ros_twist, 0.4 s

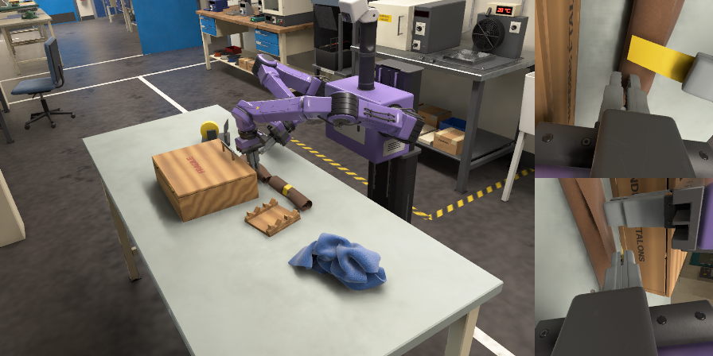R 492 -65 956, 87 3 -50, 50 2 87, 1. L 545 -19 925, -8 0 -100, -100 -4 8, 8. Base. Camera 1118 1264 1644, -38 -79 -48, -88 47 -8

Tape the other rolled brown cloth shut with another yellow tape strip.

right_twist: {linear: {x: 0.010, y: 0.000, z: -0.030}, angular: {x: 0.01, y: -0.01, z: 0.00}}
right_gripper: {position: 0.000}
left_twist: {linear: {x: 0.000, y: 0.000, z: 0.000}, angular: {x: 0.00, y: 0.00, z: 0.00}}
left_gripper: {position: 0.009}
cmd_vel: {linear: {x: 0.000, y: 0.000}, angular: {z: 0.000}}
